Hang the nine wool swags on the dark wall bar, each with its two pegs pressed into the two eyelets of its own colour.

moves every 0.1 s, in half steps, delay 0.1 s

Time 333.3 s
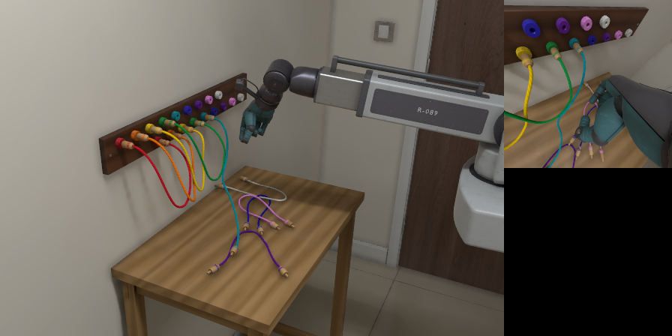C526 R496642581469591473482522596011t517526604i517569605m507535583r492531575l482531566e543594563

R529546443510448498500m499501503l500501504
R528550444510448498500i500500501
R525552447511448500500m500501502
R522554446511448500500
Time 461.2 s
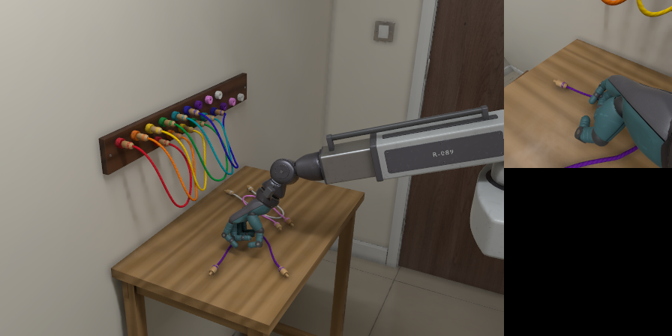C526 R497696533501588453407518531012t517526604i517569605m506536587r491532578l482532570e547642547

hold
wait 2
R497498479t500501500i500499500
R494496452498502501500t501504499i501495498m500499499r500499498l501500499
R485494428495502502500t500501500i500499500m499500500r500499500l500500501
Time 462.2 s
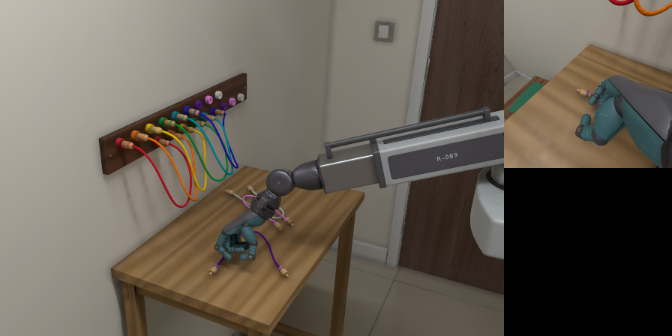C526 R489695515499586449407517532007t517529604i518566605m506536586r491531578l482532570e539643533

R438512519r500500499
R461518522r500500499
R485526511
R499530503
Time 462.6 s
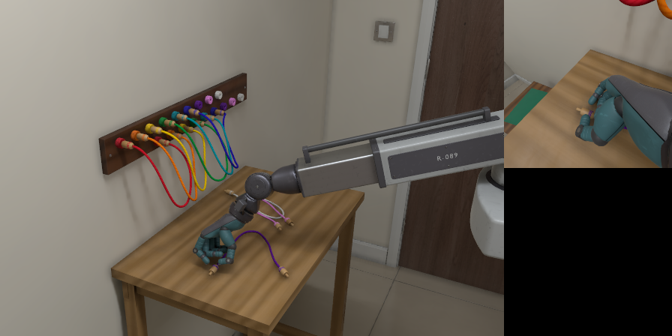C526 R478698517498586448407518532008t517528604i518567605m506537587r491531578l482532570e531647535

R501526502t500502500i500498500
R501518502t500505500i500495499
R501512502
R503510501i500496500
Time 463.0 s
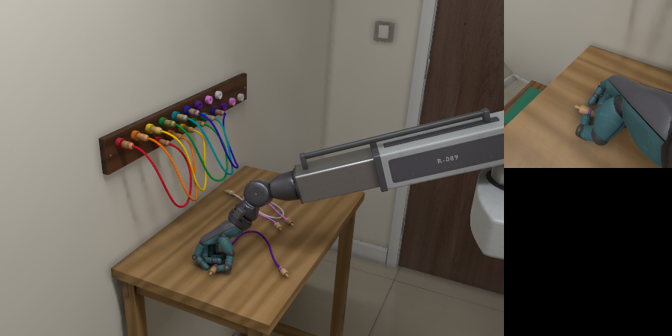C526 R478702517498586448407517532005t518530604i519564604m506537587r491531578l482532570e531649535

Ri500496500
Rt500498500i500500501
Rt501505497i501495498m500499498r500500498l501500499
Rt501512494i502490494m500498496r500499496l502499497
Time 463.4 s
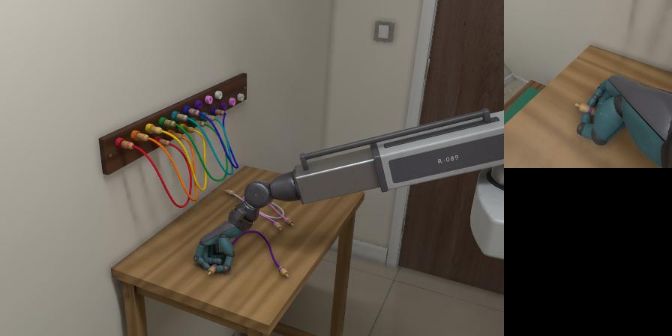C526 R478703517497586449407516532001t517532605i519560604m506537587r491531578l482532570e531650535

Rt502515492i503486492m500498496l502499496
Rt501514493m500498496r501499496l502499496
Rm500498496r501499496l502500496
R504506498t501518490i503485490m500498496r500499496l501500496
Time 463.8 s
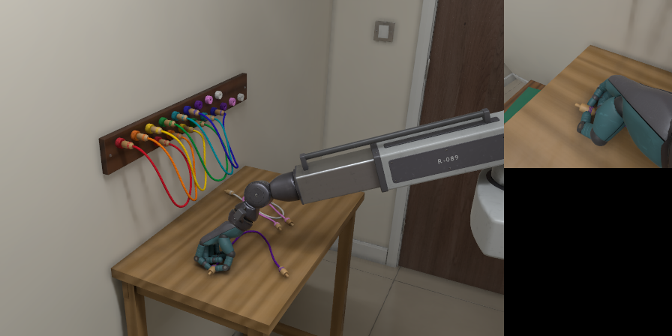C526 R478703517498586449407516532000t518534604i519558603m506534582r491530575l483531565e531650535

R520496491t503526482i505478482m500499496r500499496l501500496
R539480480t504528478i506476478m500499496r500499496l500500497
R552450475t505529476i506475478m500499496r500499496l500500497
R553424476500502500500t504527478i505478482m500499496r500499496l500500497
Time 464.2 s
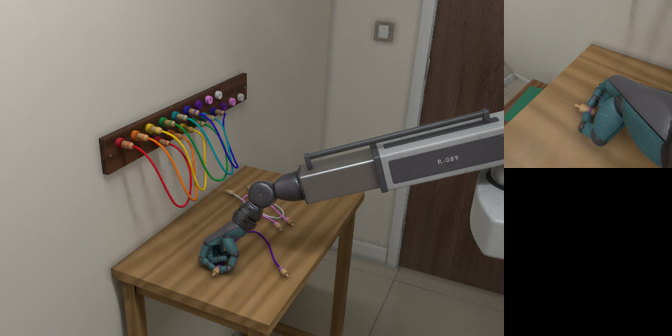C526 R482701515498586449407517532000t517535605i520557602m507533578r492529571l484531561e535648533

R542398486500508500500t503523483i504481486m500499496r500499496l501500497
R528380494499514498500m500499496r500500496l500500497
R516370502498520496500t504525480i505479483m500500497r500500496
R510368509498524496500t505527476i506477480
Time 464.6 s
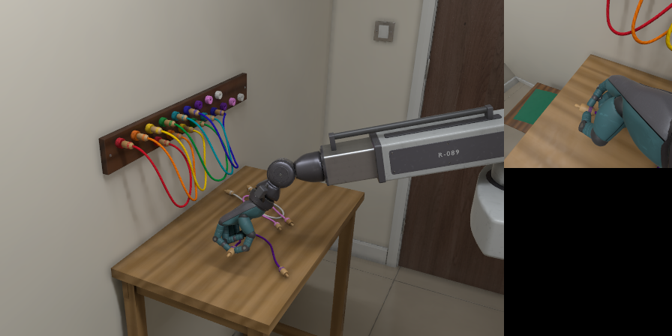C526 R491678511494586449410517539000t517535606i519558603m507531572r492528566l483531557e547625528

R507368515498526496500t505529473i506475477m500501498l501500501
R502370519498528496500r500501498
R497372523498530496500
R493372529498530496500
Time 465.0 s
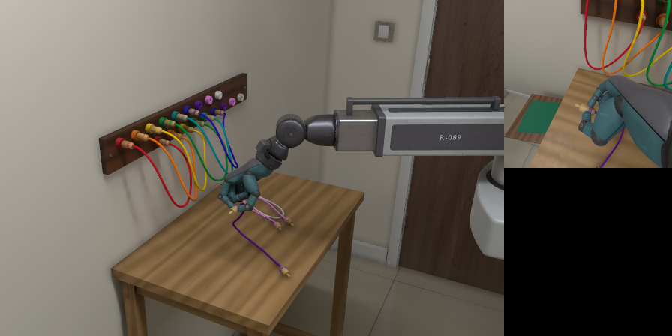C526 R493650514487586451419520556000t517536605i519558603m507532570r492528564l483531556e549602525

R488374536498532496500
R486376541498534495500
R483378545498534495500
R481380550498534496500
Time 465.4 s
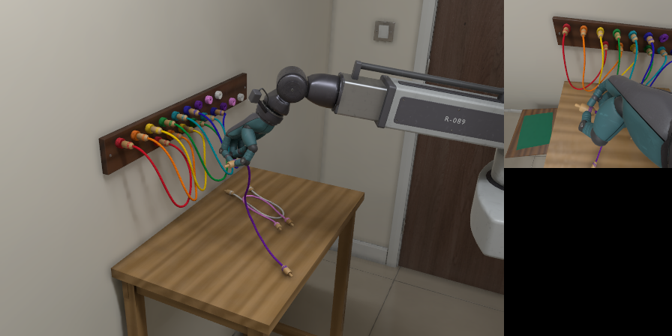C526 R491627520479586453433522571000t517536605i519558603m507532570r492529564l483531556e548585526

R479384555498536496500
R479386560497536497500
R482388563497536497500
R491392568497536497500
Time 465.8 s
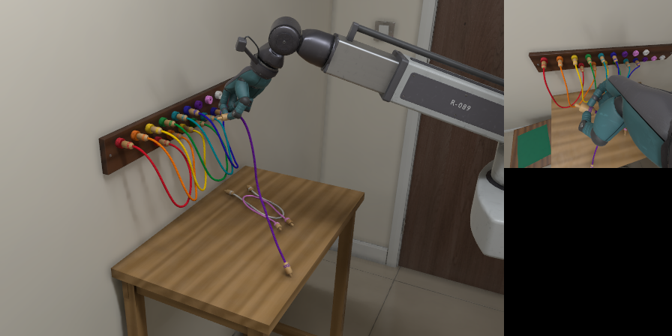C526 R487600532469586459456526586000t517536605i519558603m507532570r492529564l483531556e540559530

R515404572498536496500
R542422575497536497500
R573456579497536497500
R591490582497536497500
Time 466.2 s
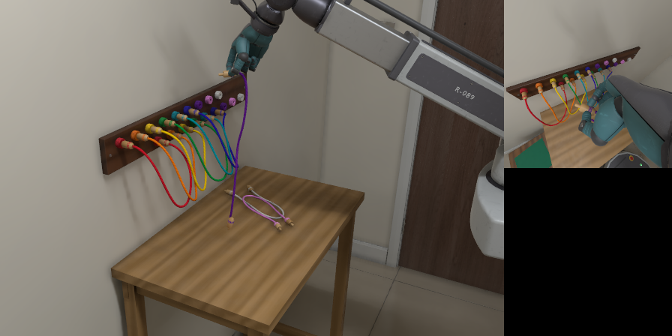C526 R490583545462586465478528593000t517536605i519558603m507532570r492529564l483531556e541546535

R597514584497534497500
R595528585497534497500
R589540587497532497500
R580550591497532497500i506475478
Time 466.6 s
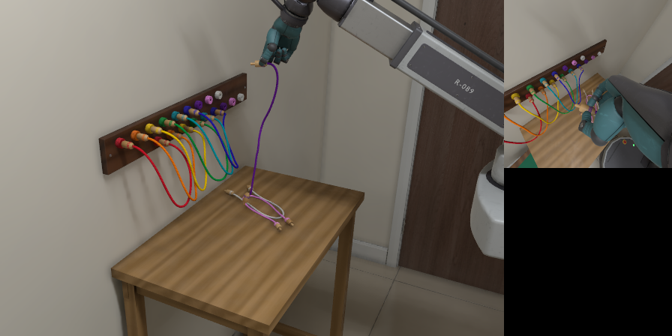C526 R509583562455585473502531595000t517536605i519558603m507532570r492529564l483531556e556547545

R558562597498532496500
R536574600498530496500
R503584595497528497500
R476594589497526499500
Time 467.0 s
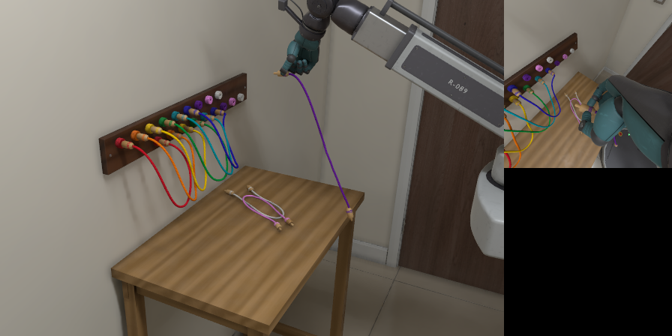C526 R522597584451585482525534591000t517536605i519558603m507532570r492529564l483531556e563560560

R457596585499524498500
R450596584499522498500
R443592583499514498500t505529472
R438588582500508500500
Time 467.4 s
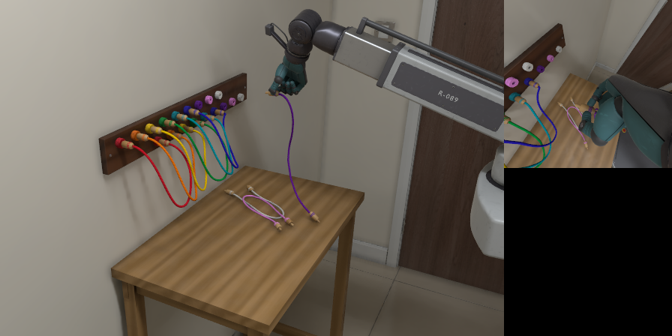C526 R515614599449585488539535585000t517536605i519558603m507532570r492529564l483531556e554571570

R436580581
R435570580
R439556573
R446544566
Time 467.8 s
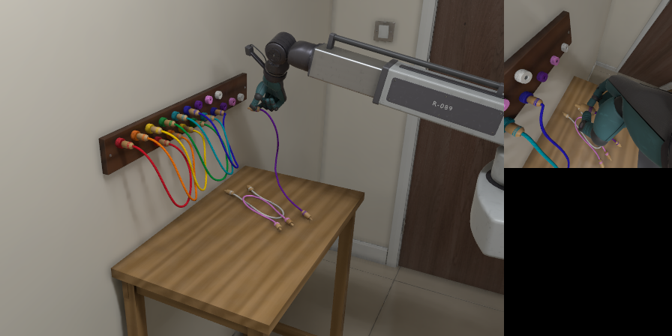C526 R502630616449585490542535584000t517536605i519558603m507532570r492529564l483531556e541584585

R455534555
R461524546
R470514535t506529472i506476479
R478508525t505526476i505478483l500501500
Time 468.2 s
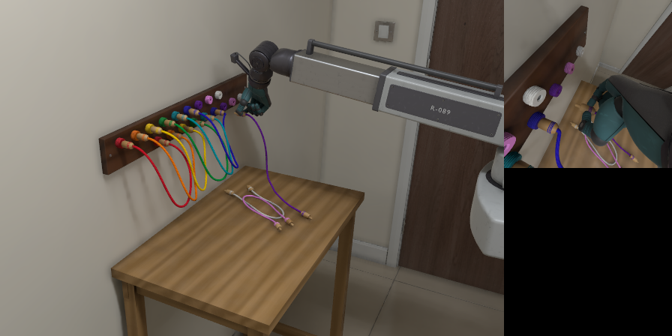C526 R492638628449585490542535584000t517536605i519558603m507532570r492529564l483531556e531590596

R489504514t504523480i504481487m500499498r500500497l500500498
Rt503519484i503485491
Rt502516487i502488493l500500499
Rm500501500r500500499l500500501
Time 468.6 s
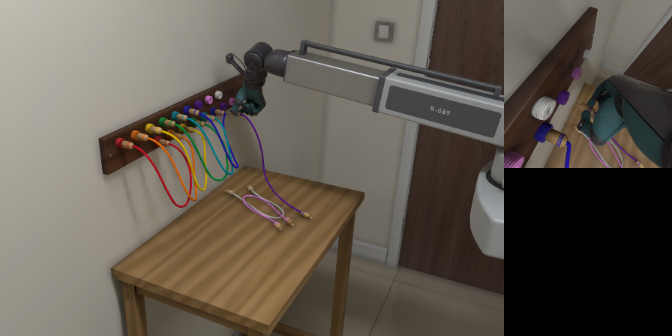C526 R489639631449585490542535584000t519536605i519558604m507531568r492529562l483531554e528591599

Rt500515488i502486491m500501501r499500500l501500502
hold
hold
hold
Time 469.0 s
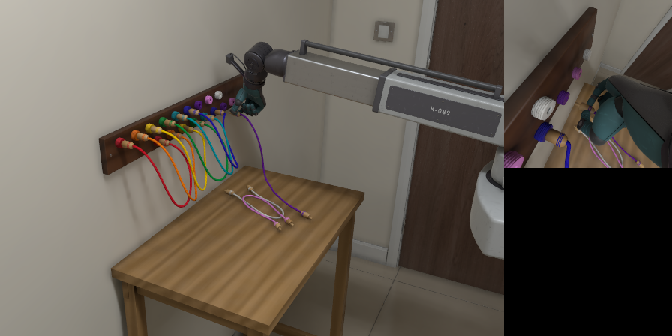C526 R489639631449585490542535584000t520536605i520559605m507532569r492528563l483531555e528591599

R493486503502498504500
R486474508505496506500
R484478509504496505500
R488492508
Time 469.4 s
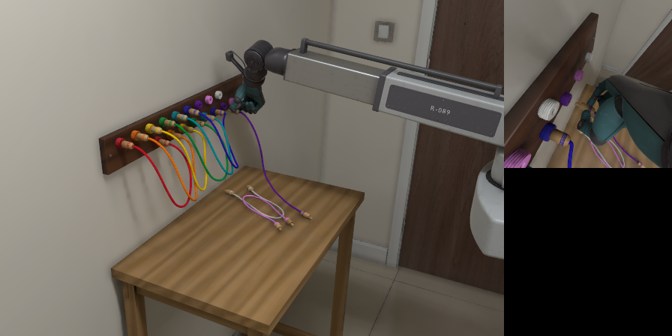C526 R487635632447584491540534585000t520536605i520559605m507532569r492528563l483531555e528589599

R489500505
R491500504
R492500506
R494500505t501516488i502484489m500500501l500500502
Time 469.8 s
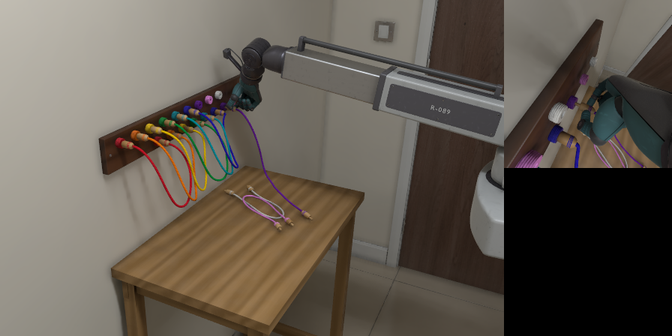C526 R486635633446584491539534585000t519536604i520559605m507532569r492528563l483531555e526589600

Rt502519486i503481487
Rt503522483i504479484
R495502502t503524481i505477482
Rt504527477i506476479l501500501
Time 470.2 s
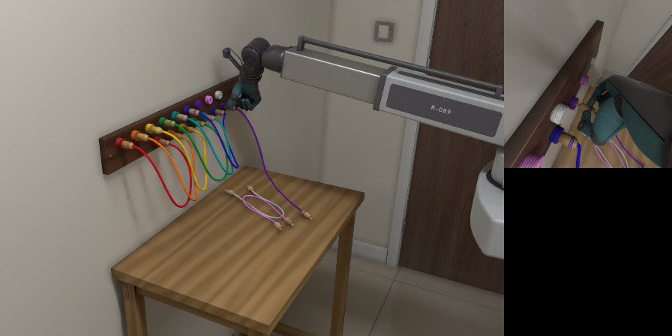C526 R485635633446584491539534585000t519536605i519559604m507532570r492528563l482531556e526589600

Rt504529474i507474477
hold
Rt505530472i507474476
R494500505t505531471i507473475
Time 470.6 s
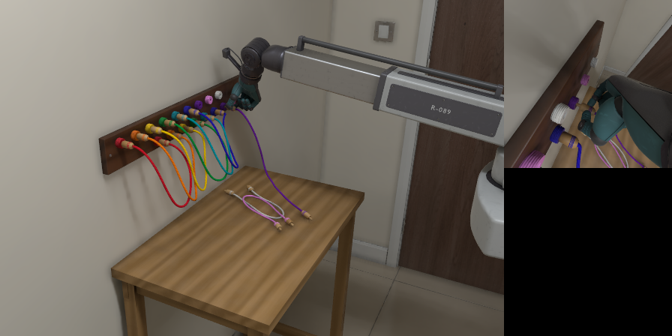C526 R485635633446584491539534585000t518536605i519558603m507532570r492528563l482531556e526589600

R492500506t505531470
R493502508
R493506510
R494508507
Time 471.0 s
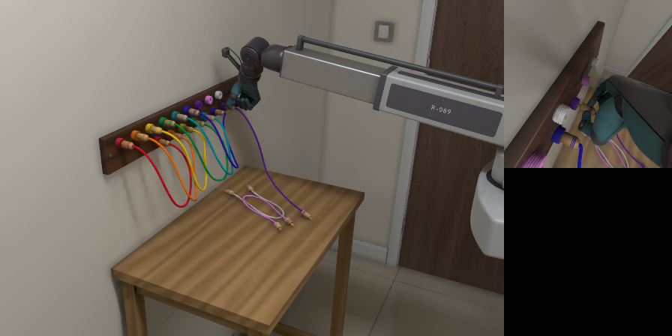C526 R485634633446584491539534586000t518536605i519558603m507532570r492528563l482531556e525588600

R494508505
R492506501
R492504501
R491502504
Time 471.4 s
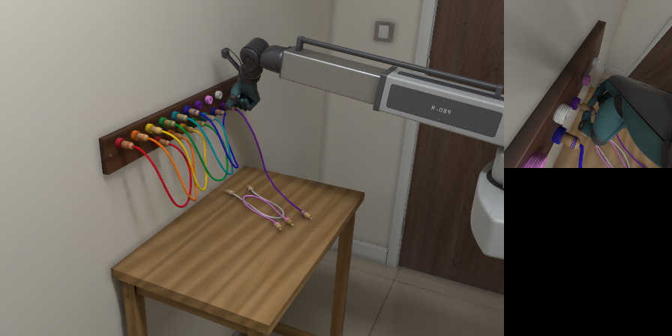C526 R484635633446584491539534586000t518536605i519558603m507532570r492528563l482531556e525589600

R493502508
hold
hold
R486504508497500499500
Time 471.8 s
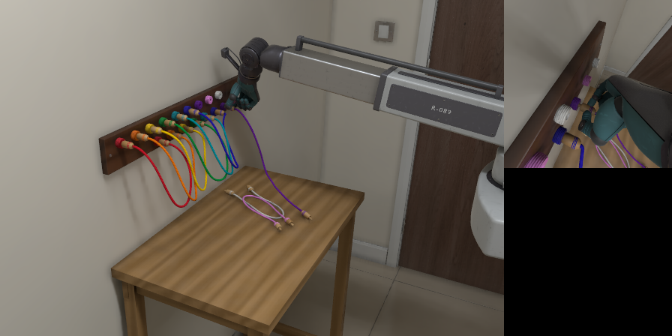C526 R484635633446584491539534586000t518536605i519558603m507532570r492528563l482531556e525589600

R481504511
R479504512499500498500
R483504510t505530473i507473474
R484506509
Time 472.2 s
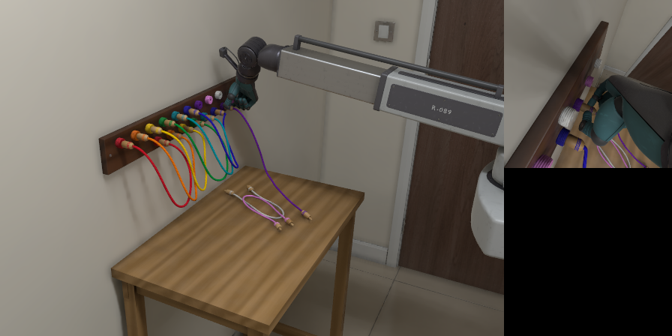C526 R483634634447584491540534585000t516536604i519559603m507532570r492528563l482531556e523589601

hold
hold
R497506503
R504506498
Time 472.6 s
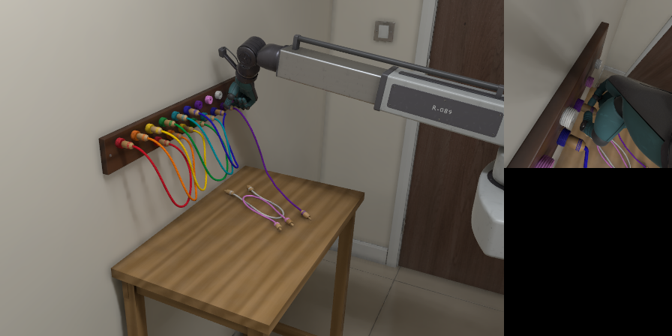C526 R483634634446584491540534585000t515537604i519559603m507532570r492528563l482531556e522589602

R505506498
hold
hold
R503504501
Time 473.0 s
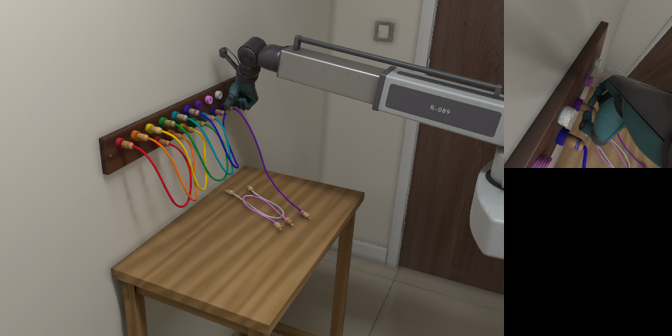C526 R483635634446584491539534585000t517537605i519559602m507532570r492528563l482531556e524588601

Rt505530474i506473476
Rt502516489i503485490r500500499
R501504502t500499500i500501500r500500499l500500499
Rr499500500l500500499
Ri500501500r499500500l500500501
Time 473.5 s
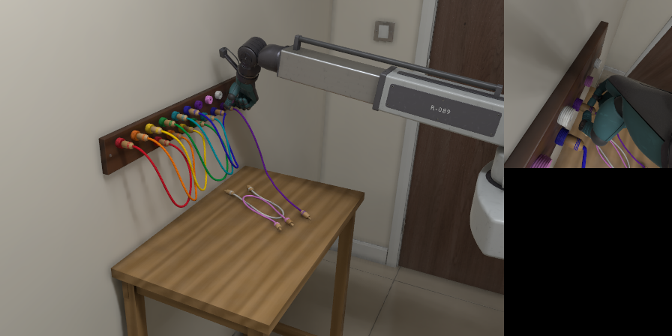C526 R483635634447584491539534585000t517536605i519560603m507532570r492528563l482531555e524588601

R509496491499498498500t500499499r500500501l500500501
R527484477499494498500t500498499i500501500r501500500
R544482456498482501500t499494500i499504501m500500502r500500501l501500502
R553490437498468501500t500491500i498509502m500501508r500500505l501500507
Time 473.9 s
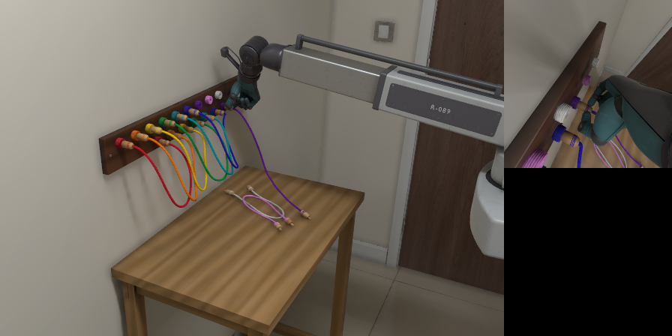C526 R487633631448584489537534586000t517534604i519562603m507532570r492528564l482531556e530586597

R555502427500456500500i498507502m500501511r500501509l500500506
R553510424500450500500t500497499i499504501m500502511r500501506l500501509
R550518425498446501500m500502505r500501504l500501504
R545522429498444501500m500501503r499502506l500502507
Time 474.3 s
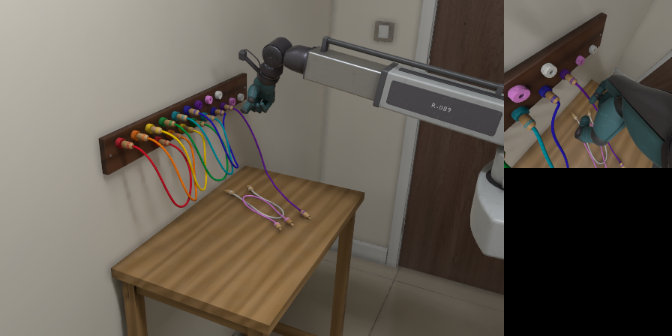C526 R497633617452584475512534593010t517526604i517569605m507533581r492529572l482531563e543587590

R542524433498442501500m500501503
R540526434497442499500m500501503r500501503l500501504
R538528433497442499500r500501501
R534528434499442498500m499501502l500500501
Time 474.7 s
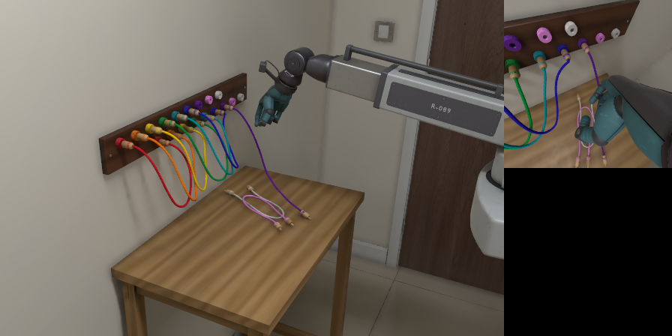C526 R507638601466584458474534590011t517526604i517570605m507535585r491531578l482532569e556592585

R533528437500442500500m499501502
R533530437498440501500
R534532434497440499500m500501501l501500501
R532532435497442499500
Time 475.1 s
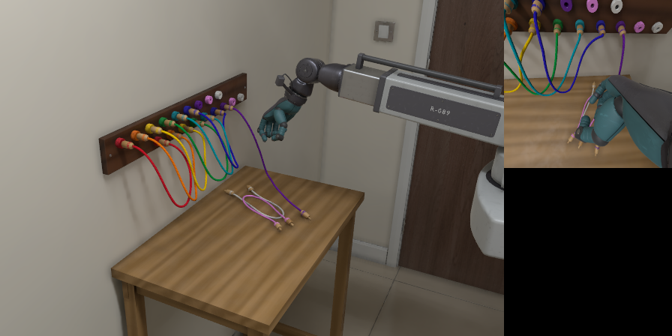C526 R515644587486584448439534571011t517526604i517570605m506536586r491532578l482532570e563597582

R532532435497442499500
R533534433497442499500
R534536430497442499500
R535538427499444498500
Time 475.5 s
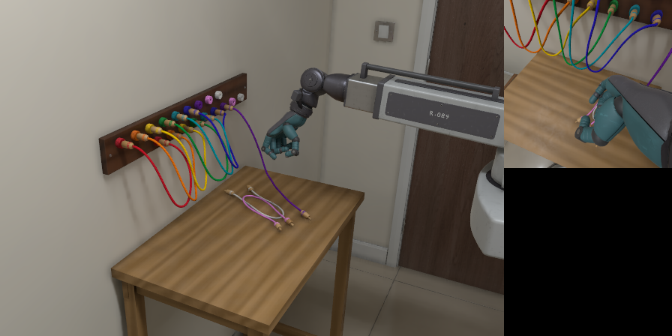C526 R523651572509584446415534540012t517526604i517570605m506536587r491532578l482532570e566602578

R535540425499448498500
R535540425499452498500
R533538431497460499500
R529534437497470499500
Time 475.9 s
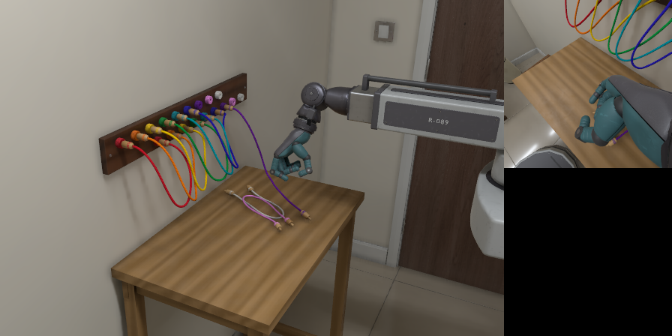C526 R531659557528584453406535506012t517526604i517570605m506536587r491532578l482532570e567609571

R521524458500482500500
R509510481500492500500
hold
hold
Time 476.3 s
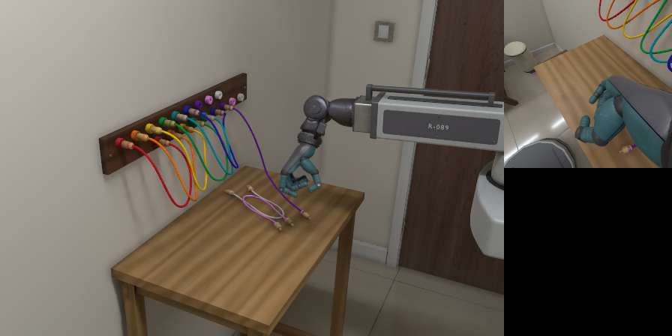C526 R536664547535584458406534492012t517526604i517570605m506536587r491532578l482532570e568613564

hold
hold
B500499500
B502493500
B506483500
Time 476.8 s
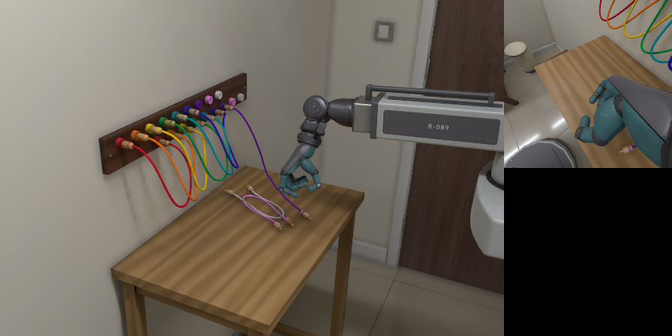C526 R536664547535584458407535491012t517526604i517570605m506536587r491532578l482532570e568613564

R499502507 B511470500
B514459500
B517450500
B519444500
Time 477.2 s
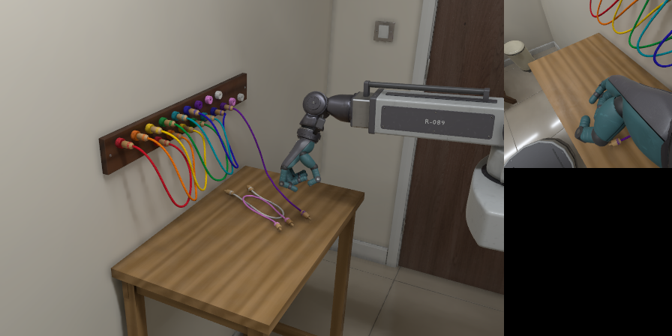C526 R537664559535584458407535492012t517526604i517570605m506536587r491532578l482532570e569613577

B521440500
B522437500
B522437500
B520441500
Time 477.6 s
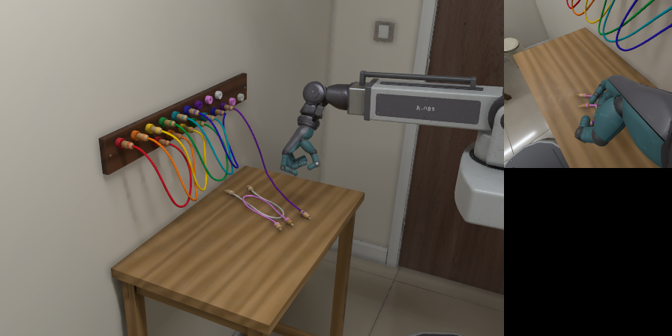C526 R539664585535584458407535492012t517526604i517570605m506536587r491532578l482532570e571613602

B518447500
B516454500
B513463500
B509474500
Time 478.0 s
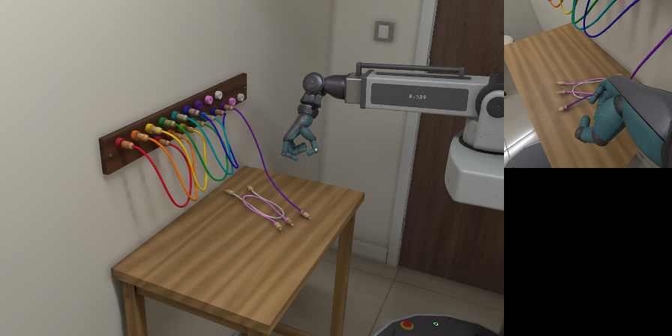C526 R541664610535584458407535491012t517526604i517570605m506536587r491532578l482532570e573613626

B505486500
hold
hold
hold
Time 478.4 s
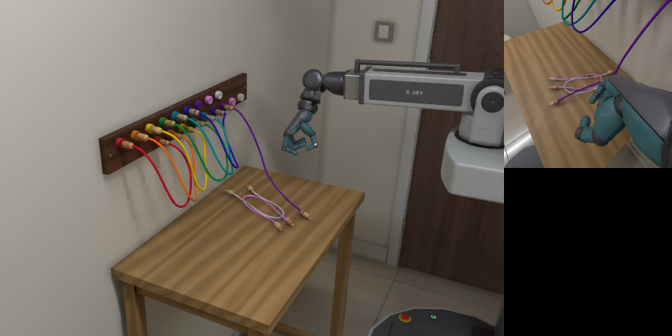C526 R542664617535584458407535491012t517526604i517570605m506536587r491532578l482532570e573613634

hold
R498502501500498500500
R495516485499490503500
R492532468498478505500
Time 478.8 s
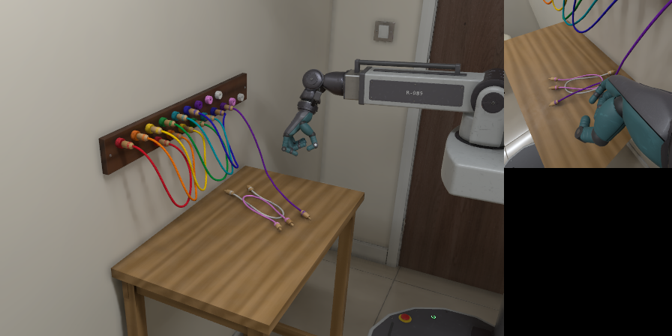C526 R542664617535584458407535491012t517526604i517570605m506536587r491532578l482532570e573613634

R489546455498464510500
R486552449499454512500
R488556448497450512500
R491558449495448513500
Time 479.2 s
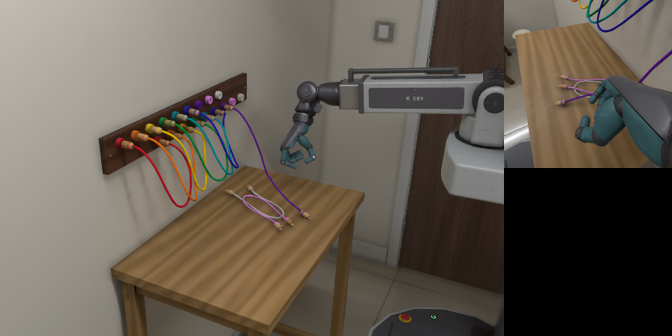C526 R540673608539586466409529469012t517526604i517570605m506536587r491532578l482532570e568621629

R494558452494450511500
R498558457493456510500
R502556466494468507500
R506548475495478504500
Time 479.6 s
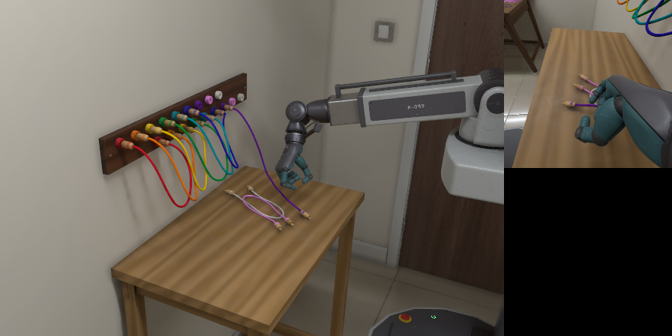C526 R539685598542588478424520438012t517526604i517570605m506536587r491532578l482532570e560632623

R505528487497490503500
R501510497
hold
hold
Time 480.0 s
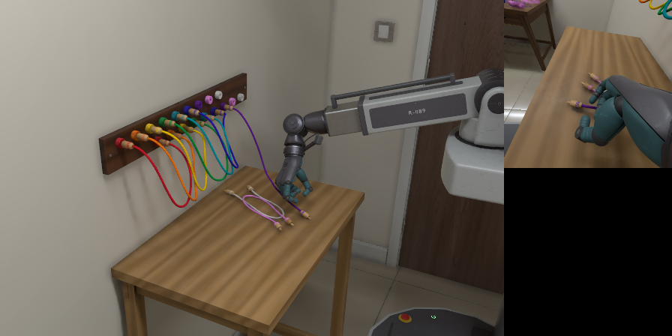C526 R539692594542589480431517430012t517526604i517570605m506536587r491532578l482532570e559638621

hold
hold
R503510483507498506500
R507524466512498512500t501504499i501496499m500500499r500499498l500500499
